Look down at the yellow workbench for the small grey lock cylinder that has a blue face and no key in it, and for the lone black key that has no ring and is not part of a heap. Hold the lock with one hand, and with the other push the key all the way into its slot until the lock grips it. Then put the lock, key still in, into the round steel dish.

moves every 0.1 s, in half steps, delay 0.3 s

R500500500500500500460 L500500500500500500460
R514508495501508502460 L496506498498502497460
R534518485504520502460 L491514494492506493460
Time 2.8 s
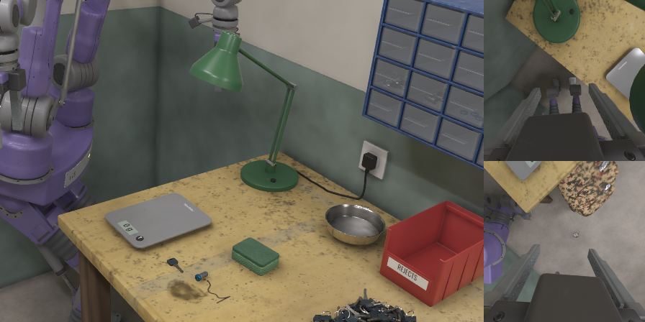C527 R397641522500600500489500401080e391582626 L501644632500600500489500401080e414584688

R556530478504534502460 L483522490489512488500
R574542479500546503473 L480528487486514485500
R585548484495552504500 L476532485485516484462
R589550489491552504500 L475534484484516485500
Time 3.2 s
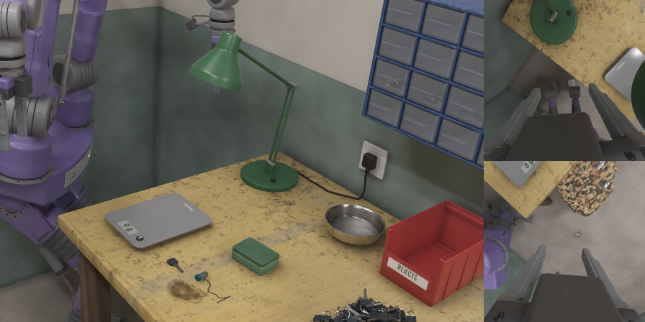C527 R406646518498600502471501404039e391581621 L499648631506600494483495402069e409582691

R589550489487552502500 L474536479484516485500
R589550489486552501500 L475538474485516484500
R590550490486554501500 L476538468488516484500
R589548489486554501500 L478540467489514486500
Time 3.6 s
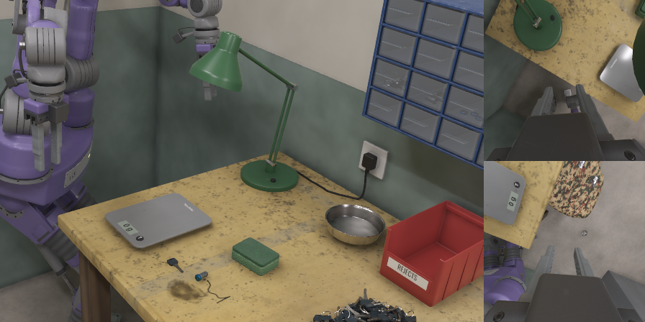C527 R422655516495600497441495419032e390580615 L494654628515597483472487405038e399580697

R589548489487552500500 L480540463489514488500
R587550490487552500500 L480538460489514488500
R588550491486552501500 L481534457492512489500
R588550491484552499500 L482532456493512490500
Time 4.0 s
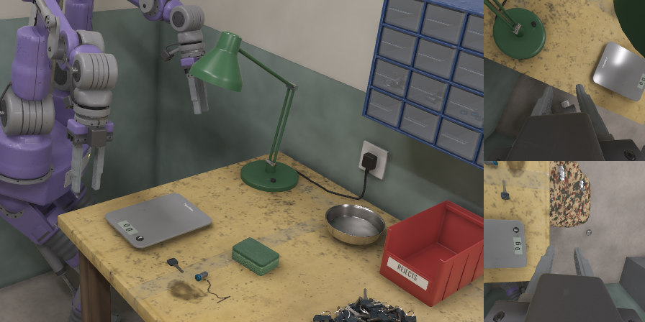C527 R442666514491599489415487449032e393581606 L489663620523593472460483410038e395580700

R588550494483554498500 L485528454494512492500
R586550495482554499500 L489526451495512494500
R586548495479554498500 L492522449496512495500
R588550497478552497500 L493520448496512495500
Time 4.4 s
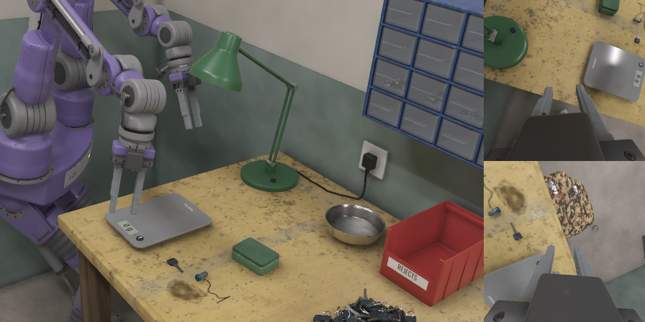C527 R461677512485597482402483487032e403584596 L485670611528589465451482415038e397580700

R588550497478552497500 L493520443496512495500
R585550497476552495500 L493520443496510495500
R585552497476552495500 L493520443496510495500
R584552499475552494500 L493518443498510494500
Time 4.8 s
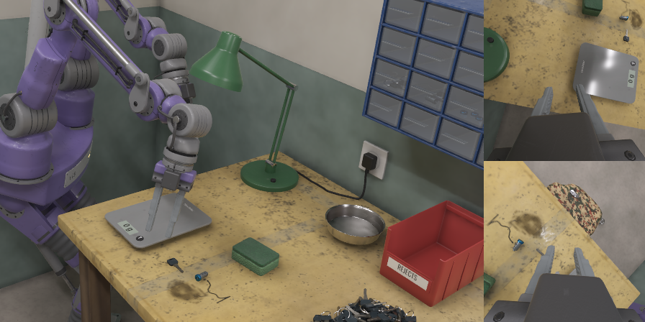C527 R482689511476593473407486533032e418592587 L483675598528587459442482421038e402581695

R573544501476544495500 L495516449499508496500
R553534501482532496500 L495512464499506498500
R530520500490520497500 L497506480
R511506502496508498500 L497502492
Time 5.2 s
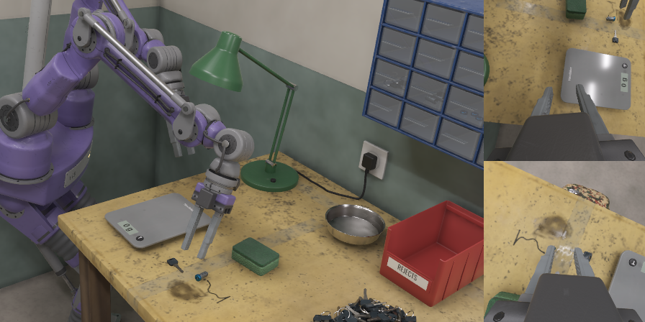C527 R497698511470589467421496562032e433605582 L482678587528586457437483424038e408582688

R503500500
hold
hold
R499506498
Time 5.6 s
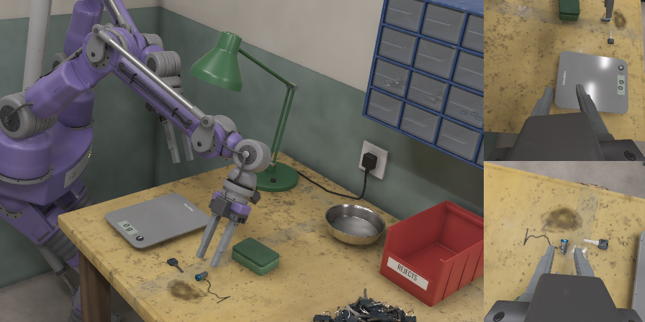C527 R501701511468588466427500569032e437610581 L482679585528585456436483425038e409583687

R496516498
R495526496
R495534494
R495534494
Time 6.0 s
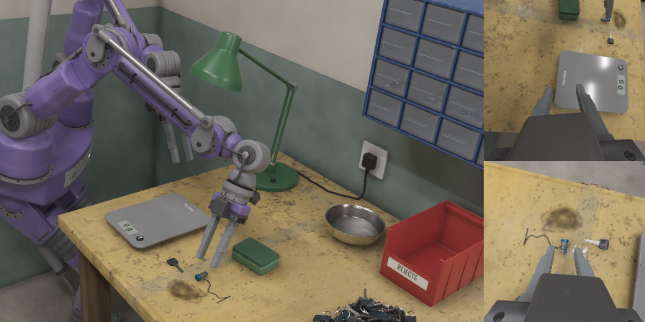C527 R501703511468588466427500568032e437610581 L482679585528585456436483425038e409583687

R495526496
R497516500
hold
R500500500500500500468
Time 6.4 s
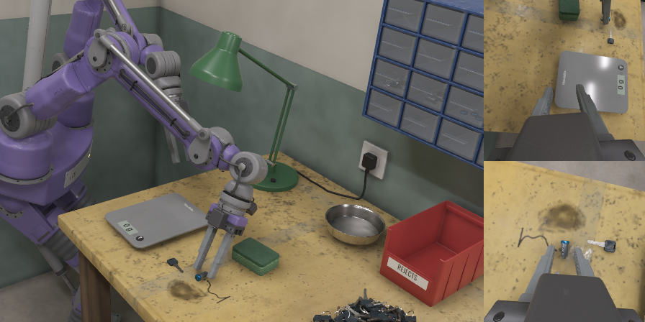C527 R500709509468588466427500568032e439612579 L482679585528585456436483425038e409583687

hold
hold
hold
hold
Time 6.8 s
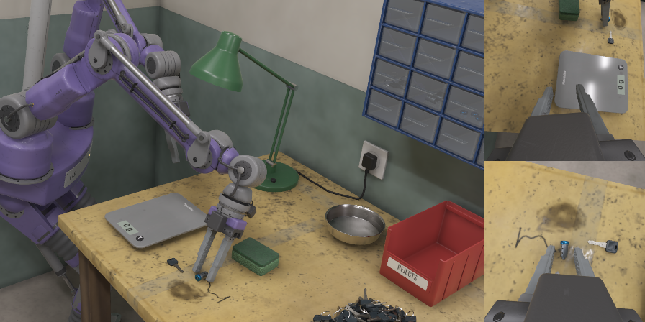C527 R499710510468588466427500568021e439612579 L482679585528585456436483425038e409583687

hold
R502486503
R505468504500498500500 L500500497499500498500
R505450504503488500500 L500504490499502498500
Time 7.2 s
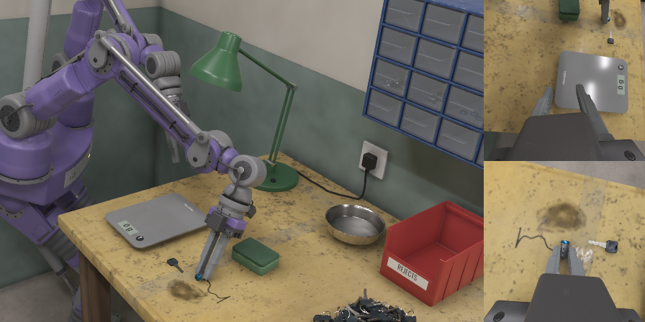C527 R499710509468588466427500568012e439612579 L482679585528585456436483425038e409583687

R504442502506476498500 L497508480
R500444497508460497500 L495510464500504497500
R497452492508446497500 L494512452499506496500
R498458491508440497500 L494512445
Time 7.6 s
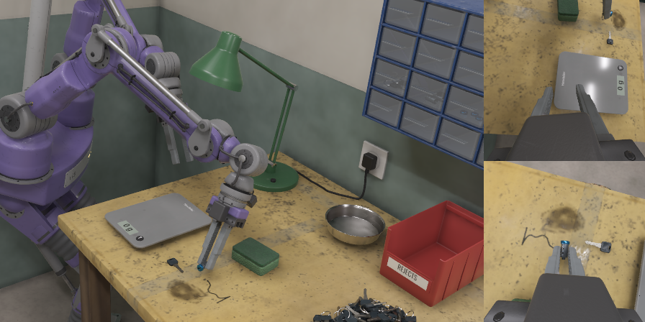C527 R500700510471589465421499562012e435607581 L482680582528585455435483426038e410583685

R498460491508440497500 L497512442502504499500
R498460494508440497500 L501510442502504499500
R499460496506440498500 L503508440500504500500
R500460497503440498500 L503506440500504500500
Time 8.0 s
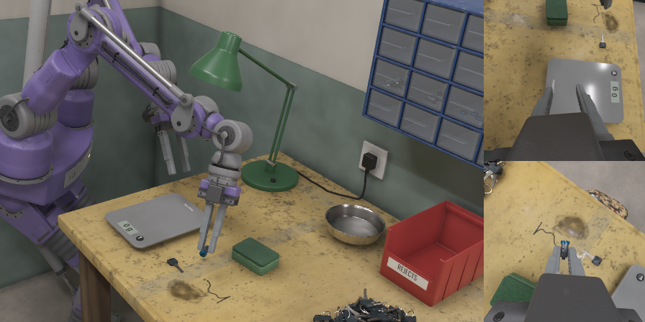C527 R500691509489592462403498524012e426598586 L481683571528585455432484428038e414586678

R500460497502440499500 L505506439501504502500
R500462497502440499500 L506506441
R502462499499440498500 L506508438502502499500
R503460500498440497500 L503512438502504499500
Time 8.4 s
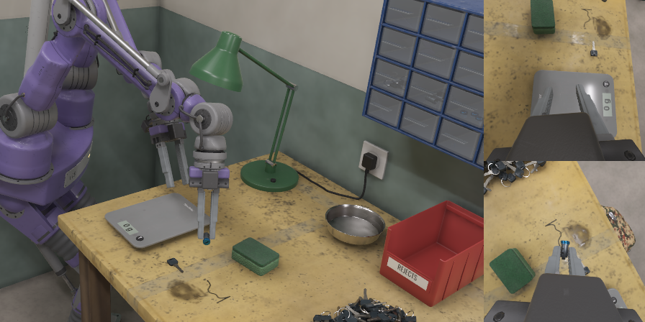C527 R500681508509593465403500474012e417591589 L482684557527585455430485430038e418590668

R501462502496438498500 L502514436503504500500
R502464503494438499500 L505520436507504502500
R504466502493440498500 L507528435510506503500
R505470504492440496500 L508534437512508503500
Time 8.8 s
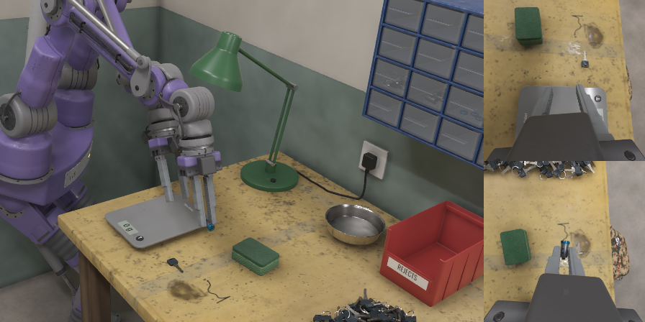C527 R500674508524592470421501439012e410587592 L482687545526586456429486431038e421597658

R504476502490440497500 L508538437514508505500
R504482505490440497500 L503542438517508502500
R504486505493442498500 L499542438520508500500
R502492503493452498500 L494532452518506497500
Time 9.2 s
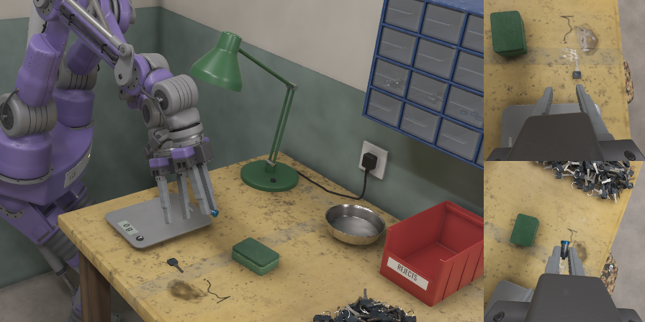C527 R501667509537590478455497411012e407586593 L484694531521590462426490434038e426610644

R503496500496466498500 L493522468511504494500
R502498503499482498500 L496510485505502496500
L499502496
hold
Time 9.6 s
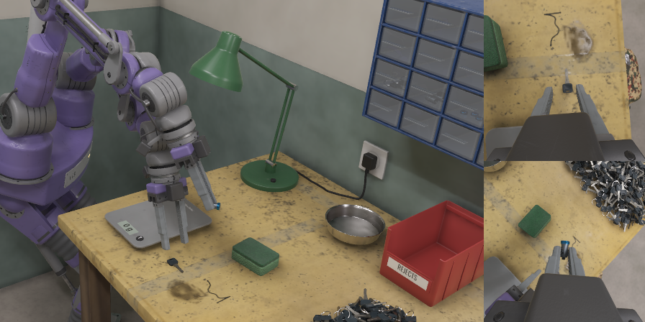C527 R502665509545589489488493401012e406586592 L483701520521594473422499437038e426626631

hold
L502510499
L503522498
L503532498
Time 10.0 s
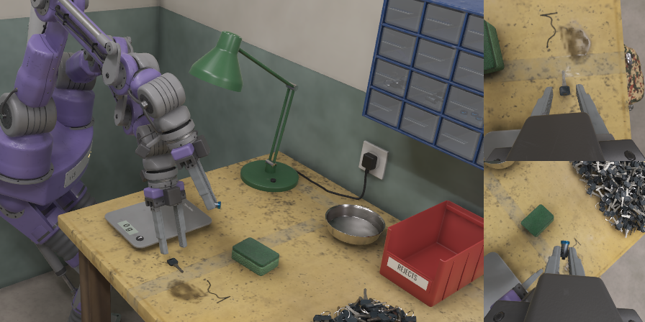C527 R502665509545589490491493401012e407586592 L483701520521594473422500437038e426628630

L503536498500502500500
L503532498
L503524498
hold
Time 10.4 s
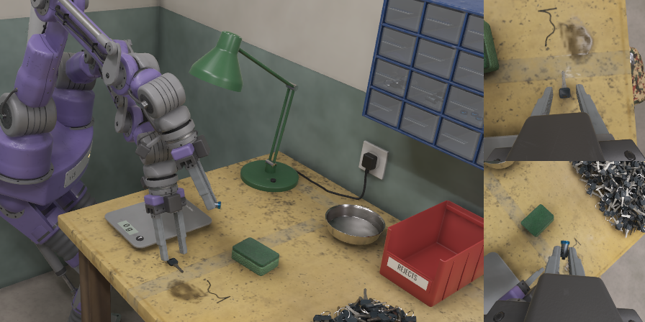C527 R502665510545589490491493401012e407586592 L483707519521594473422500437038e427631629

hold
L500502500500500500479
hold
hold
hold
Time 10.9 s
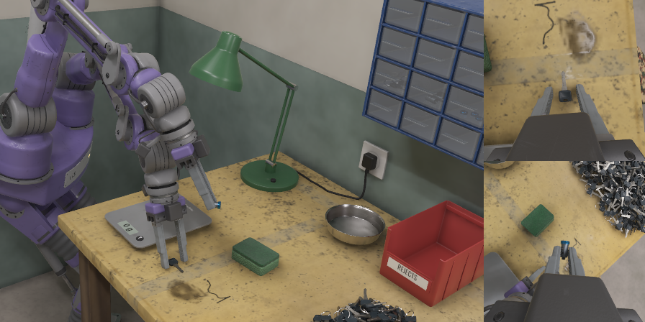C527 R502665510545589490491493401012e407586592 L484710519521594473422500438038e427632628

hold
hold
L499502498500500500496
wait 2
L498486501
R500500500499498498500 L499468506
R500500503496490498500 L508452517498504497500
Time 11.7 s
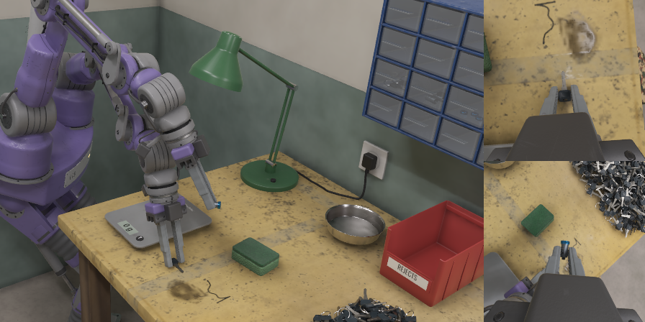C527 R502665510545589490491493401012e407586592 L484710519521594473422500438021e427632628

R503502508494478495500 L520446530495510494500
R508510517490462487500 L532452546495518486500
R510518523488450481500 L539460559496522478500
R511528532486446475500 L538466564500524473500
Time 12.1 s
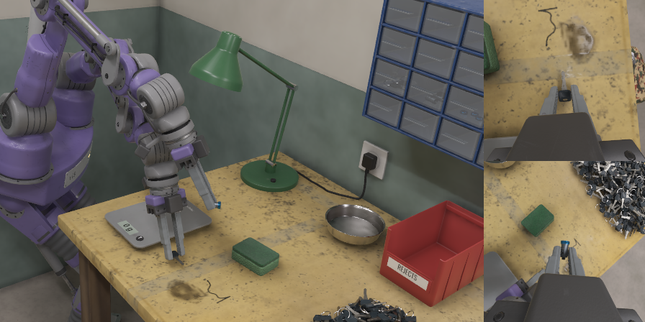C527 R502665510547588491496492400012e406586592 L485703521522593472421501439021e427624633

R513534538485446474500 L534470562503524470500
R514540542482446473500 L530474557507522470500
R516544545481446472500 L529480556510520470500
R517546550480448470500 L527486552514520472500
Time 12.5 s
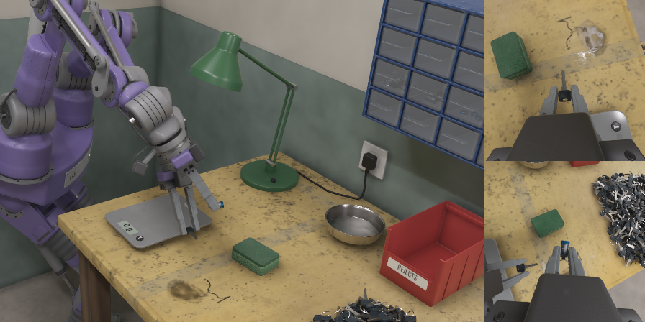C527 R504670516561579502529480406012e406586590 L492694534532588465413513453021e426609645

R515546554478450471500 L525492551516520475500
R513546555477452470500 L529498548516518478500
R515548556479452468500 L533504550517518480500
R516548555478452467500 L534510552521518482500
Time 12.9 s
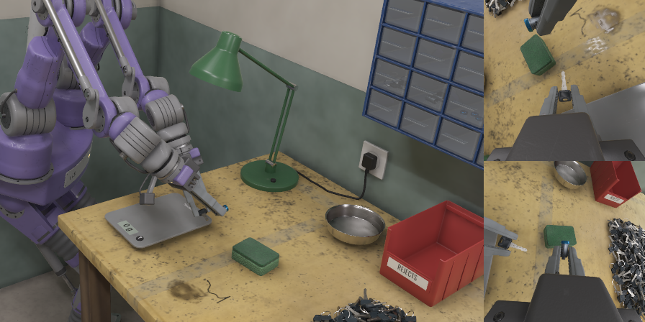C527 R508681527574565520557456431012e410589585 L499690547546582467412538472021e425602652

R515548554476452465500 L534516552521516484500
R511546554476454465500 L535520551521516484500
R509544556478456467500 L533520545519516486500
R506536548482466473500 L527516532516514491500
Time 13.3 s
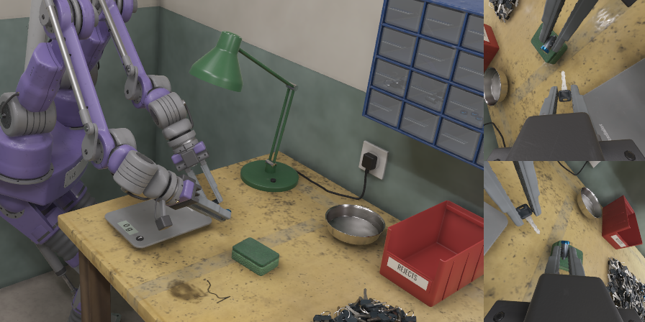C527 R511689538578552535563434458012e418596577 L505691557552580471415551488021e425600656

R504524535488476481500 L517512520511510494500
R502512519494486489500 L508506507
hold
hold
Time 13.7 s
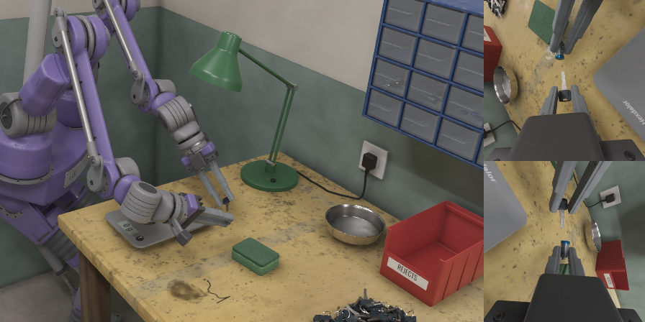C527 R513698549576541550554417486012e424604571 L512695565556579475419559504021e427600657

hold
L498502497494496502490
L497502492488494507500
L497502492484492509500
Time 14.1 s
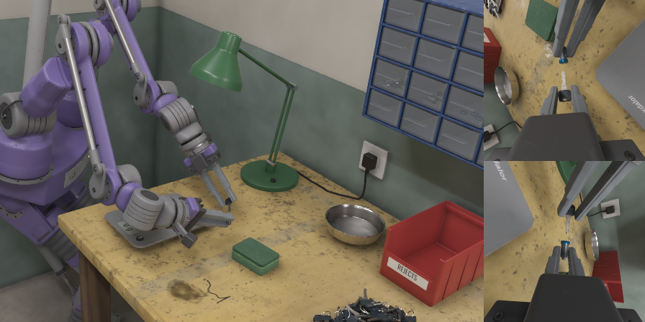C527 R513699550575539553552415489012e425604570 L512696566557579475420560505021e427600657

L497502492484492509500
L498504491486494505500
L499504488
L500502490497500500500
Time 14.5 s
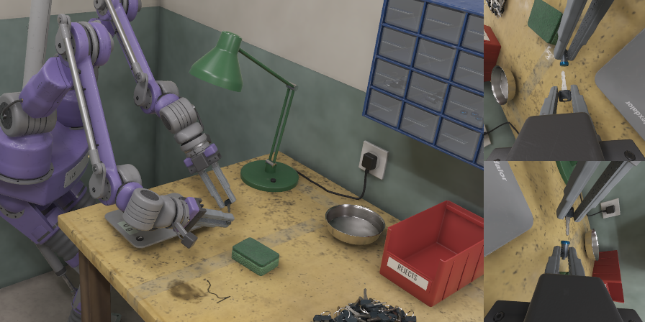C527 R513699550575539553552415489012e425604570 L512696564554579471417556496020e428600658

L501502492
L502504496
L502504496
L500506497
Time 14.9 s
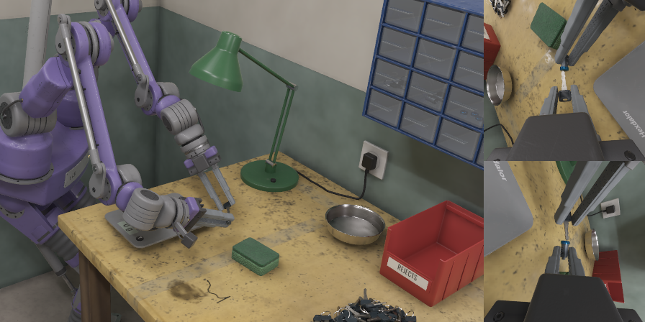C527 R513699550576539553552415489012e425604570 L512697562554578468416554492020e428601657

L500506497
L498504497503500500500
L495502496506502501500
L495500494508504501500
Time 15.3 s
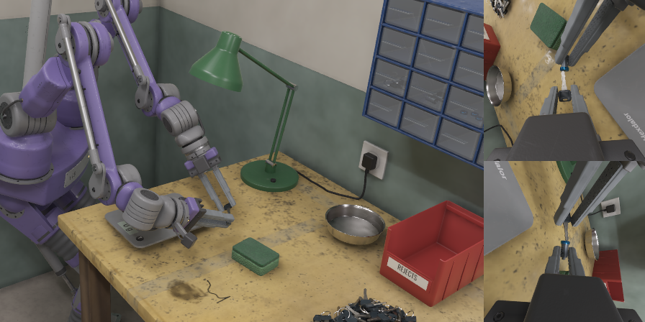C527 R513699550576539552552415489012e425604570 L512698562554578468416554492020e428601657

L497498492513506500500
R501500502500500500500 L500496493516508501500
L503494490514508502500
L502494493508504501500
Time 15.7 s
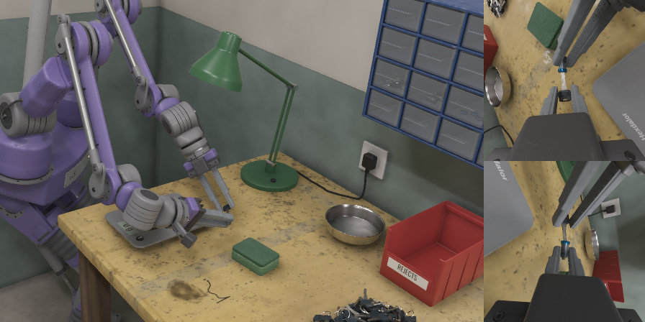C527 R513699550575539553552415489012e425604570 L511698561553580471416554496020e428602655

L500498497503502500500
hold
hold
L500500493
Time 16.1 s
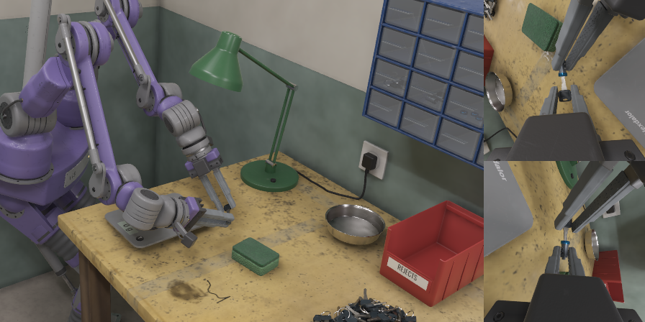C527 R513699550576539553552415489012e425604571 L512697560551582476416554504020e429604653

L501502484
R500500500 L501502482
L501502482
L501502482
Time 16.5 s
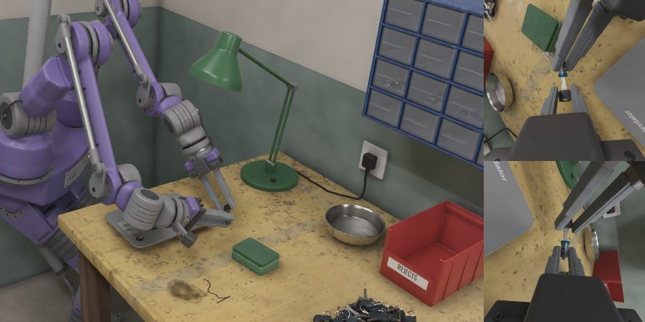C527 R513699550575539553552415489012e425604571 L512697559551582476416554504020e429605652

L501504482
L501502484
L500502487
hold
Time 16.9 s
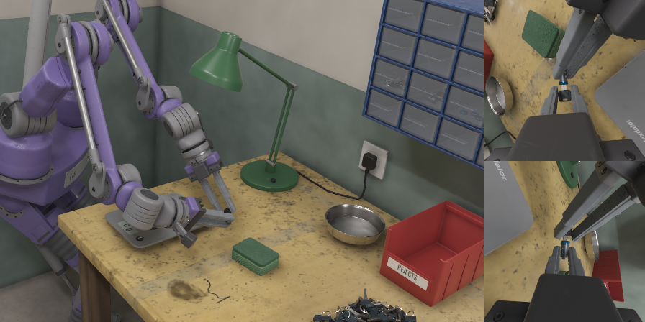C527 R513699550576540552552415489012e425604571 L512698555551583476416553504020e430607650

hold
L500502497
L500500500497500500516
hold
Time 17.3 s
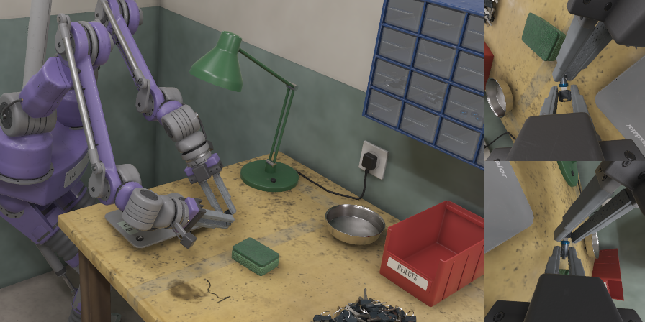C527 R513699549576540551552415489012e425604570 L512698554551583477416554504020e430607650

hold
hold
L501500504
L496492515
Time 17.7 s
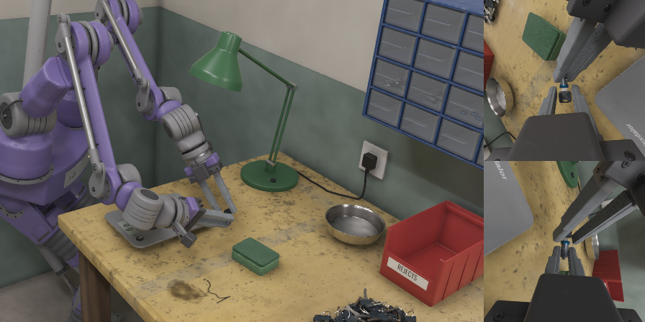C527 R513699550575539552552415489012e425604571 L512698554552582476416554504036e429607650

R503498500501502502500 L492484529
R522488503506506508500 L486476538496502501500
R546478505512512519500 L485470541490506500500
R570466507519518528500 L486470535483508498500
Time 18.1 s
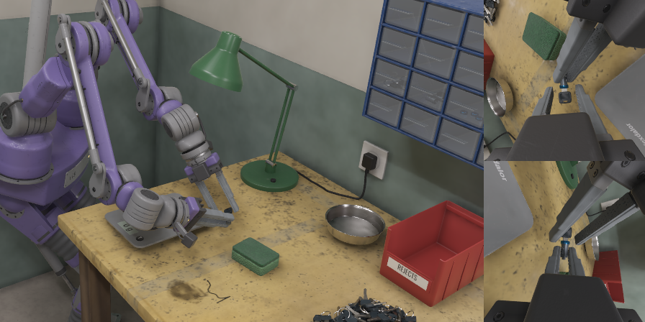C527 R513699550575539553552415489012e425604571 L512697556552582476416554504036e429604652

R586460508522524533500 L488474524479508496500
R594460509525528536500 L489476518478506497500
R597462510525530536500 L489476516478506497500
R600468513525530536500 L489478516478508497500
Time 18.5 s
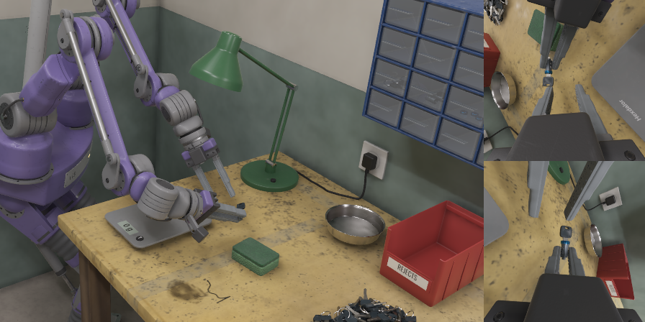C527 R524693551574546550563426475012e426601577 L508691564551579466416555502036e425596662

R601476512523532538500 L489478518480506497500
R602488513522534536500 L490474520482506499500
R604498515522536536500 L490472523483504498500
R602512516521536534500 L491472524484504499500
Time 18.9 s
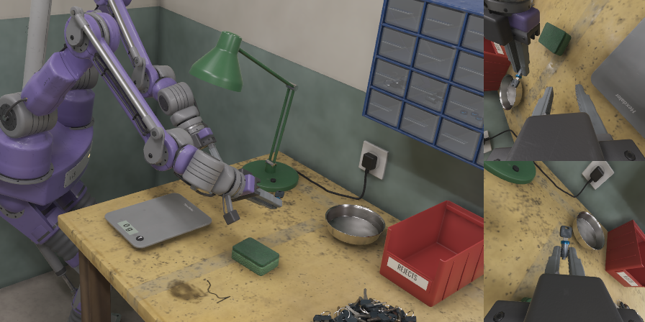C527 R546686554569558544572453449012e430603581 L506686568551571451418557497036e421591670

R600524517520538533500 L490472523486504498500
R600534517520540530500 L492476519489504498500
R594538519518540527500 L492482513492504499500
R573532518512534519500 L495490506494502499500
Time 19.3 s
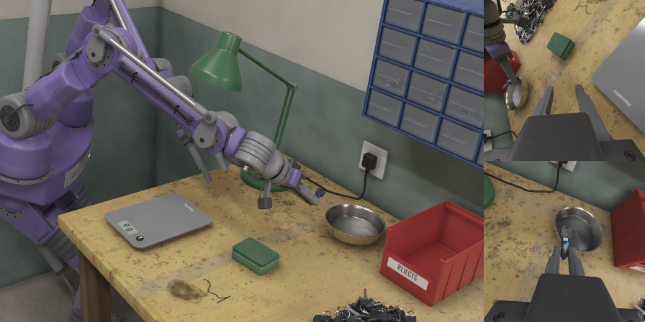C527 R568687557562569537565481426012e443616581 L504680573550564442418557493036e417587678

R549524516507526512500 L497496502
R524512509504514505500
R508504501
hold
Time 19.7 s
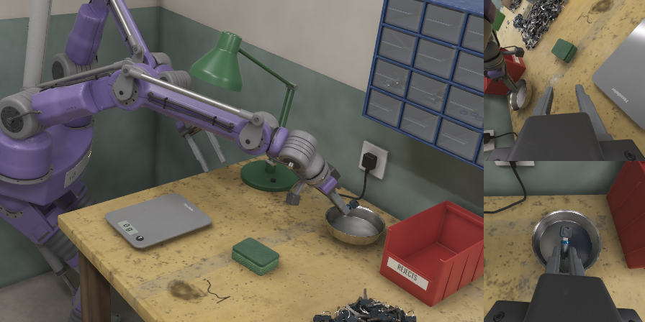C527 R585693561558576529545500410012e454636582 L502677575550560437419558491036e416586680

hold
R500510500
R500522500
R500534500
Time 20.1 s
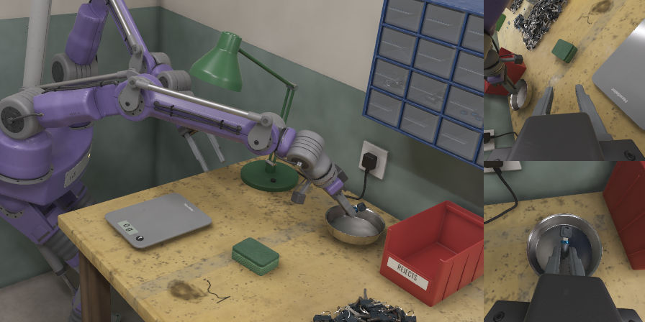C527 R587694562558577528541502409012e454637582 L502676575550560437419558491036e416586680

R500540500
R498538501
R498532501
R500520500
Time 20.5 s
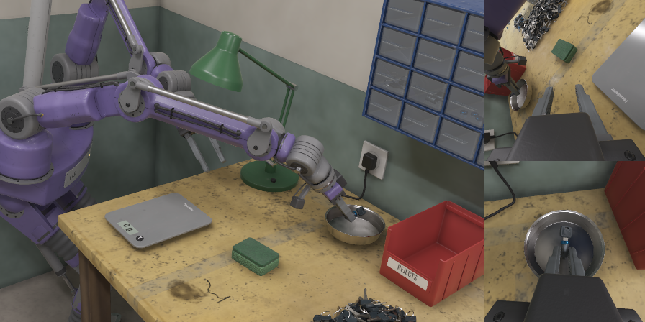C527 R587700562558577528541502409012e455638582 L502676575550560437419558491036e416586680

R500510500
R500504500
R500502500
hold
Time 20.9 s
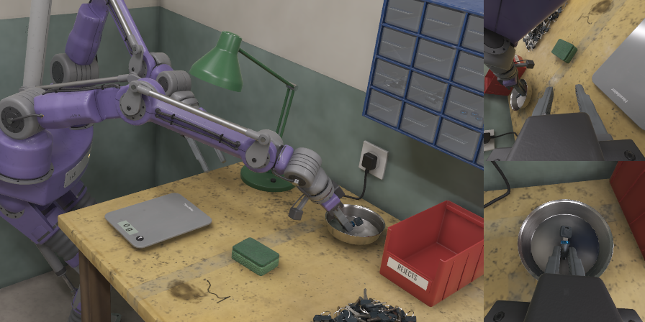C527 R587706562558577528541502409012e455640582 L502676575550560437419558491036e416586680

hold
R500500500500500500510
hold
hold
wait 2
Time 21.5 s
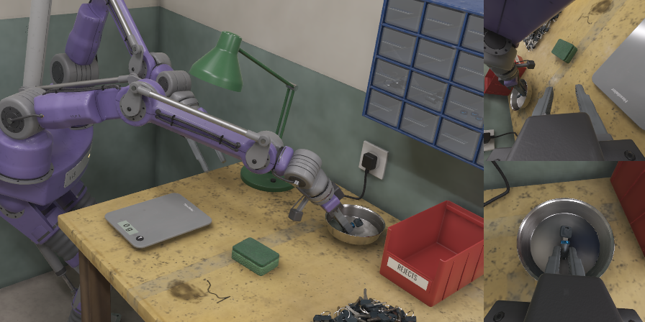C527 R587706562558577528541502409012e455640581 L502676575550560437419558491036e416586680

hold
R500492500
R500476500
R496458498500498500500
R490444497499496498500
